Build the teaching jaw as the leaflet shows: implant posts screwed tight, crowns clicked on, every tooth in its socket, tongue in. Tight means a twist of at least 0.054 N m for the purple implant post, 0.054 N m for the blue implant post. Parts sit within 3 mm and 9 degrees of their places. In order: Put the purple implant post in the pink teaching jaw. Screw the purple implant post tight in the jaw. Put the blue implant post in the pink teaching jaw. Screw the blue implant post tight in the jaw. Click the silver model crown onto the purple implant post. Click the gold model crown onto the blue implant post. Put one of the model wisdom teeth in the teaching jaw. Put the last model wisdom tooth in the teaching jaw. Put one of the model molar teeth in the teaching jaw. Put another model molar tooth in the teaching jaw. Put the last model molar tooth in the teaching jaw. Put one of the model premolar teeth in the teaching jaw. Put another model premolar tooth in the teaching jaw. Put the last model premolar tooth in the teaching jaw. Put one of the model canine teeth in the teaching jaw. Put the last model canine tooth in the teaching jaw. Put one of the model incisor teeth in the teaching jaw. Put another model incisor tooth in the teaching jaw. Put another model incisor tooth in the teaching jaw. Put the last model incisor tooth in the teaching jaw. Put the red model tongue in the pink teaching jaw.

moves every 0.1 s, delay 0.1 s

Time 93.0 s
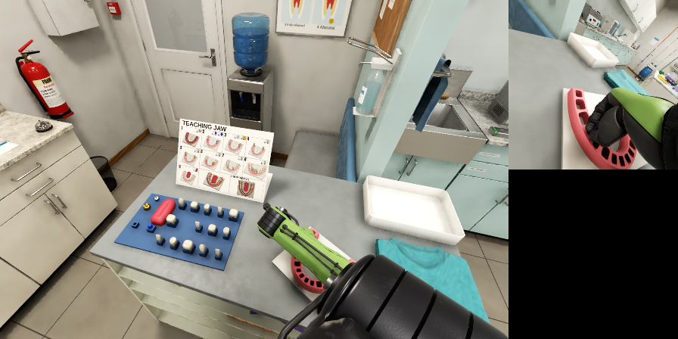C542 R537682352500600501599499510000t508538623i522546622m505559625r490542557e559628292 E458542

hold
Rt510515495m500490496
R500503499t504505499i500499500m500496499
R500500499501501500500t500499500i500501500m500501500
R500497499t500498500i500503500m500502500
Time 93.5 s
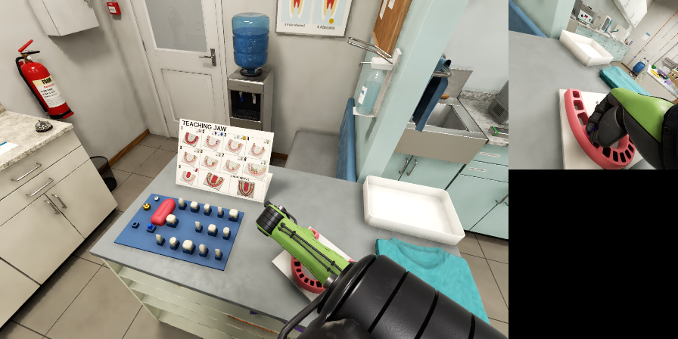C542 R537682352501600502600499506000t507538623i522546622m506558625r490542556e558629293 E458542

R500497499502500500500t501497500i500504500m500504500
Rt501496500i500505501m500505500
Rt504492500i501516502m500507500r500499504
Rt505493501i502520503m500504500r500498506
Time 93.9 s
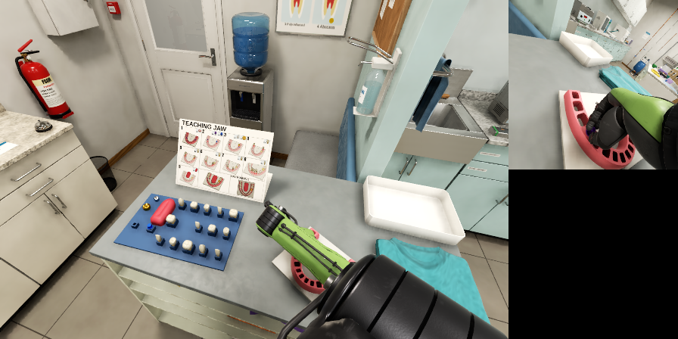C542 R537681352500600504600499506006t508534623i521549622m505562625r490542556e559628292 E458542

Rt505496501i502520503m501502500r500498506
R500500500500500500500t504498501i501507502r500499505
Ri500499500r500500504
R499500500i500496500
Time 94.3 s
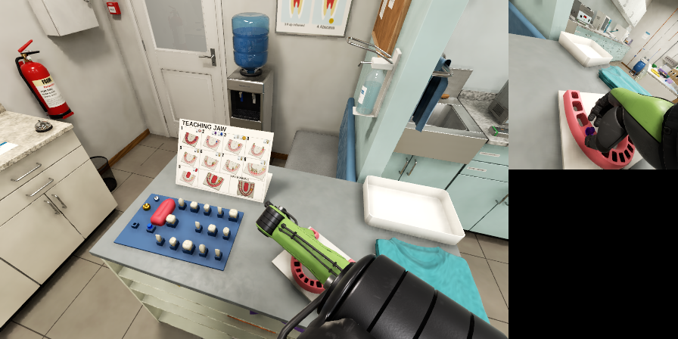C542 R537681352501600504600499505026t514527625i524570626m506566625r490540564e559628292 E458542

Ri500497500
hold
R500496500502500500500t500497500i500503500m500503500
R500488499505500500500i500503500
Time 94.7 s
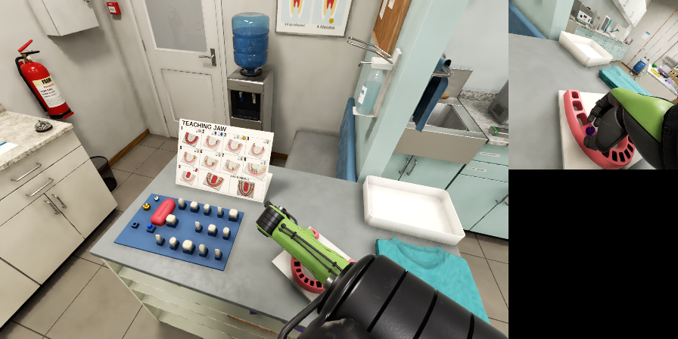C542 R537681352501600504600499505024t514527625i523566626m506566625r490540566e559628292 E458542

R501477498510498501500
R502465498517497503500
R508463503518489503500t501500500
R517472512515475498500
